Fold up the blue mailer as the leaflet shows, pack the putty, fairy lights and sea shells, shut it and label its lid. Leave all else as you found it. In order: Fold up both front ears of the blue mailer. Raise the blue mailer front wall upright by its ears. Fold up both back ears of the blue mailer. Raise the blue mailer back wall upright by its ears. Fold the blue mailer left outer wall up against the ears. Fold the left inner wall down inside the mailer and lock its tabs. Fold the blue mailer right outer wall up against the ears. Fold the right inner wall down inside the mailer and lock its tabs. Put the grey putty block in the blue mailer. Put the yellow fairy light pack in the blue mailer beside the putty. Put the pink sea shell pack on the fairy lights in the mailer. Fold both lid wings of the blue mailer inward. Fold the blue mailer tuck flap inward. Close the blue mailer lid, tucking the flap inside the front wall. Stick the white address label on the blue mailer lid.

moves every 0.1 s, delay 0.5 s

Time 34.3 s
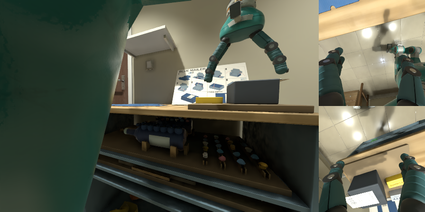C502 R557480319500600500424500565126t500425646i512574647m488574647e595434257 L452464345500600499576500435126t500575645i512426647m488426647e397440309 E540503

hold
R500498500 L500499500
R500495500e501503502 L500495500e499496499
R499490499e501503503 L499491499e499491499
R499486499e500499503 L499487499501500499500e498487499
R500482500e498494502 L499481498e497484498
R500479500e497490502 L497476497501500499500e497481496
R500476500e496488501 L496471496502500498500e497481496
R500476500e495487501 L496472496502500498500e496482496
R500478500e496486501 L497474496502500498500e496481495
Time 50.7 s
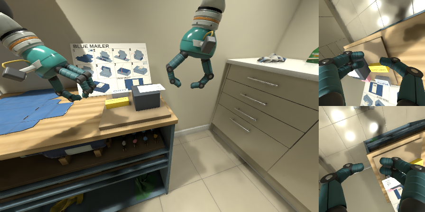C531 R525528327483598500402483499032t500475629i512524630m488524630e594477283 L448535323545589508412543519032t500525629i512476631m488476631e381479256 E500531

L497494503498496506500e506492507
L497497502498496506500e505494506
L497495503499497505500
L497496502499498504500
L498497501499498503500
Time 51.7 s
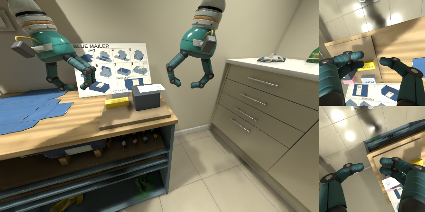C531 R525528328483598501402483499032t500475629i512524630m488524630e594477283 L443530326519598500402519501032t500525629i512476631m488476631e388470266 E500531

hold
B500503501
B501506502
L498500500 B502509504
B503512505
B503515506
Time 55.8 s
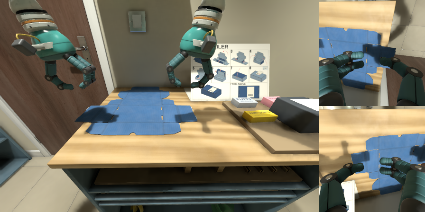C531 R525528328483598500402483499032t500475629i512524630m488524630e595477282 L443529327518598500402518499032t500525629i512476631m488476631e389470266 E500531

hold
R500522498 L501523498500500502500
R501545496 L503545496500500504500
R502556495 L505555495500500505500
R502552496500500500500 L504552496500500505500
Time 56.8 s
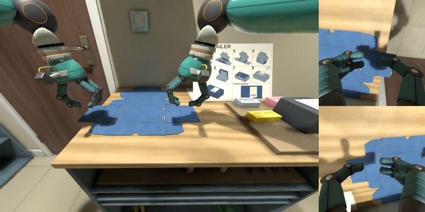C531 R525547326483598500402483499032t500475629i512524630m488524630e594485281 L444548325512599500401512499032t500525629i512476631m488476631e390477267 E500531

R499505500 L500508499500500501500
hold
Rt500499502 Lt500501502i500498502
R498503499 Lm500498502
R493503499 L499506499i500497503m500497502
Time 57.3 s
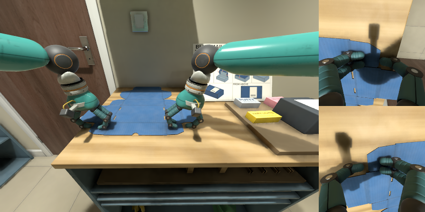C531 R525567325483598500402483499032t500475628i512524630m488524630e591497278 L446567324508600500400508500031t500525629i512477630m488477630e396487269 E500531

R488503499t500499503
R486502499 L498505500m500497503
R486501499 L497504500t500501503i500497504
R488497499t500500503 Li500496504m500497503
R489491499499500503500e500495503 Lt500502503m500496503
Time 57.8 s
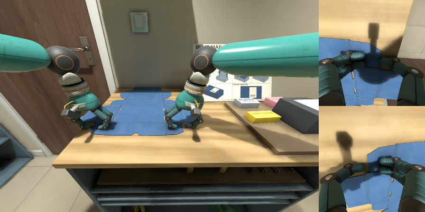C531 R525567325484599500401484499031t500475628i512524630m488524630e590497278 L446568324507600501400507500030t500525628i512477629m488477629e396487269 E500531

R488486500500500507500t500505501e505495501 Lt500503502
R486481500500500511500t500507499
R482479501500500514500t500511497 Lt500504502i500495504
R476482501500499515500t500513495 Li500495503
R471489500500499513500 Li500495503
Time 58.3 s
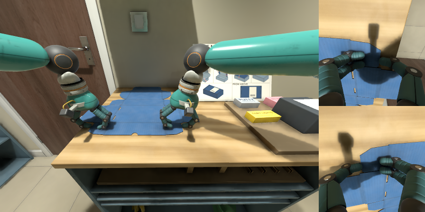C531 R520566324484599500401484500037t500470631i512524630m488524630e587497279 L445567324507600500400507500029t500523629i512478630m488477630e395487269 E500531

R472495501500500510500t500501498 Lt500500501m500497502
R472503501500500508500t500497499
R474511501500500507500t500497500 Lt500499501i500495503
R479518500t500498500
R485520500
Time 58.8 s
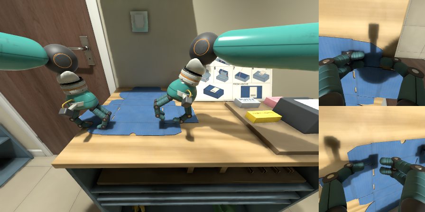C531 R512557324464593500407464500030t500477630i512524630m488524630e591496278 L445567324507600501400507500034t500527630i512477631m488476631e396487269 E500531

R492513500 Lt500498500i500494502
R498505500 L502506499m500497501
R504495500t500499501 L502506499499500499500
R510484500499500502500 L502505499499500498500m500498501
R519478502500500502500 L503505499500500497500t500498500
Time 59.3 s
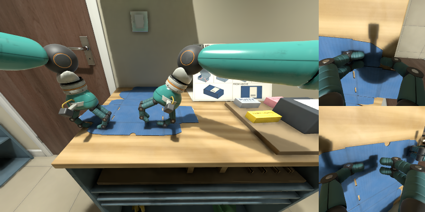C531 R498562324454589500411454499031t500475629i512524630m488524630e583502278 L445567324507600501400507500034t500527630i512477631m488476631e395487269 E500531

R524480501500500499500 L503505499500500497500i500496502
R521487500500500494500 L502504499t500498500i500501500m500501500
R515492501500500489500e501481508 L501504499499500497500t500497499i500504499m500504499
R510499500499500485500 Lm500504498
R506504500500500483500 L501503499500500497500
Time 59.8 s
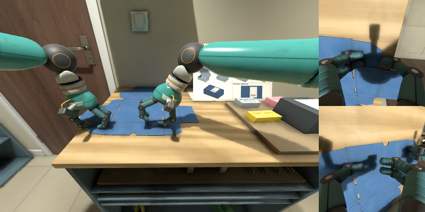C531 R500558324453588500412453500032t500475629i512524630m488524630e584502278 L445567324508600500400508500034t500526630i512474631m488475631e395487269 E500531

R501519500500500482500 L502503499500500497500t500498500i500502499
R497532500500500482500 L501502499499500497500t500499501
R495534500500500484500 L501502499499500497500t500503502i500499500m500498501
R495528500500500487500 L501502499500500497500t500503503i500498501
R497516500500500493500 Lt500504503
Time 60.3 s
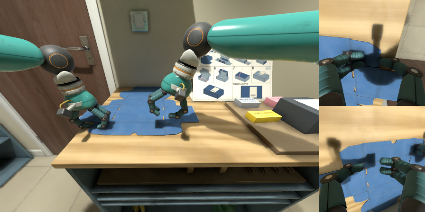C531 R509554324470595500405470500032t500475630i512524630m488524630e588494280 L445567324512599500401512500030t500524628i512477630m488477630e394487268 E500531

Lt500504503
R500505500500500500500 L500504499499500499500t500504503
hold
R502503500t500501502i500501501m500501501
R514492500499500504500 L500504499499500501500t500504504
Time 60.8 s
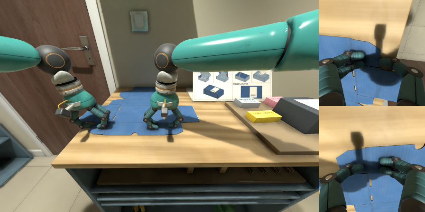C531 R508567324498600500400498500032t500475628i512524630m488524630e571494284 L445567324516599501401516500030t500523628i512477630m488477630e393488267 E500531

R527482500499500507500 L500504499499500503500
R536486502500500511500 L501504499500500504500t500505504
R536500502500500512500t500500499 L501504499500500504500t500505504
R523513501500500508500 L500505499499500504500t500505504
R506517501 L500505499499500504500
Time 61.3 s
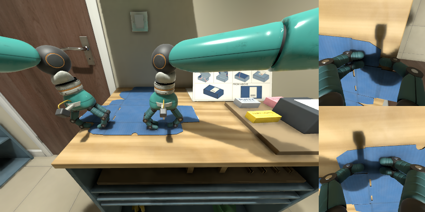C531 R509567324498600500400498500032t500475629i512524630m488524630e569494284 L446567324517599501401517500031t500524628i512476631m488476630e393488267 E500531

R499513500
hold
Rt500499501
R499504500
R498504500499500500500t500498502
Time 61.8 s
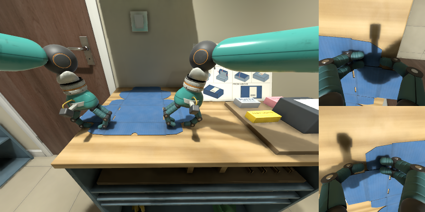C531 R524566325482598500402482500032t500475629i512524631m488524631e590495279 L446567324508600500400508499032t500525630i512476630m488476630e395487269 E500531

R495504500499500499500
R490503499 Lt500504502
R487503499500500498500t500499503
R488502499
R489499499 Li500499501
R492496499499499502500 Lt500502502
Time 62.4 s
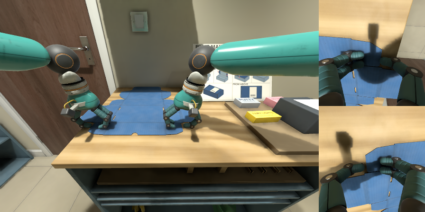C531 R523567325483599500401483500032t500476628i512524631m488524631e590496279 L446567324507600501400507500032t500525630i512476630m488476630e396487269 E500531

R493493499500499504500t500505500e504496501
R493490500500500505500t500507499
R494492500500500504500t500509497
Rt500510496 Lt500500503i500498502
Rt500511495 Lt500499502
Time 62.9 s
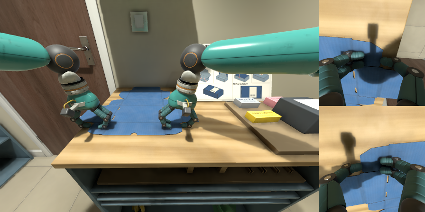C531 R520566325487599500401487500037t500470631i512524631m488524631e585496280 L446567324507600501400507500033t500527630i512477630m488476630e396487269 E500531

Rt500511495
Rt500511495 Lt500498501i500498501
Rt500511495
Rt500511495 Lt500497501i500497501
Rt500511495
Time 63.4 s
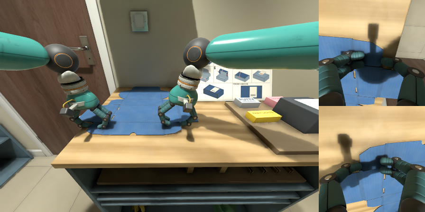C531 R519563324482598500402482500038t500470633i512524631m488524631e588494280 L445567324506600501400506500034t500528630i512477630m488476630e396487269 E500531

Rt500511496 Lt500496501
Rt500511496
Rt500511496 Lt500495500
R491496500500500504500
R486490499500500508500 Lt500495500
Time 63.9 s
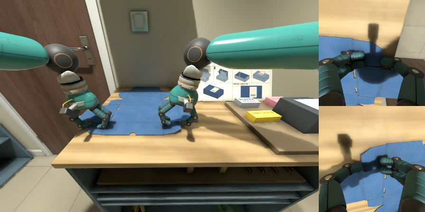C531 R519563324482598500402482500035t500473630i512524631m488524631e588494280 L445567324506600501400506500034t500528630i512477631m488476630e395487269 E500531

R480486499500500512500t500511496 Lt500494500
R473486499500499514500
R467490499500499514500t500510498 Lt500493499
R463498499499499511500t500506503 Lt500492498i500499501
R466508498499500508500t500499507
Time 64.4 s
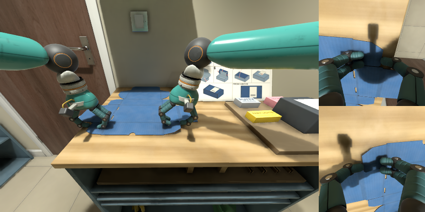C531 R519562324481598500402481500033t500474629i512524631m488524631e588494280 L445567324506600501400506499034t500527630i512476631m488476630e395487269 E500531

R470511500500500508500t500495506 Lt500492498
R475514501500500506500t500494505 Li500501501
R480520501500500503500t500493504
R487518500t500493503 Li500502501
Rt500494501 Li500503501
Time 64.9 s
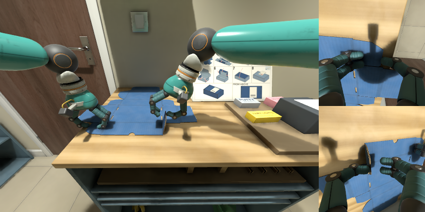C531 R507555324461592500408461500021t500486623i512524631m488524631e588497279 L445567325506600500400506499035t500527630i512474631m488476630e396487269 E500531

R501502500500500501500t500495501 Lt500493498
R508491500t500495501 L502505499i500504501
R516482500t500495501 L501505499500501498500
R522478501 L501504499500500497500i500504501
R523484501500500497500t500500499e517485501 L501504499i500504501
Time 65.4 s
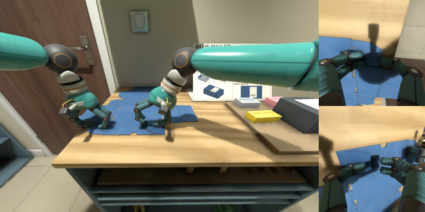C531 R495562324454589500411454500029t500478630i512524631m488524631e580502279 L445567324507600500400507499033t500525630i512473631m488476630e396487269 E500531

R519490501500500491500t500502499 L500504500500501498500t500496499
R513495500500500486500 L500504500500501498500
R507501499499500483500 L499503500500500498500t500498499
R503511500499500483500 L499503499499500498500i500501501
R499527501500500483500 L498503499t500499500
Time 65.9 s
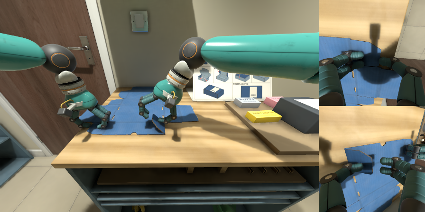C531 R500556324453588500412453500035t500473631i512524631m488524631e586500279 L445567324509600500400509499030t500523629i512476631m488476630e395487268 E500531

R496535500500500483500 L498502499500501498500t500501500i500500501
R494532500500500485500 L498502499t500502501
R495521501500500490500 L498502499500500499500t500503501
R498510500500500495500 Lt500503502
Lt500504502i500499500
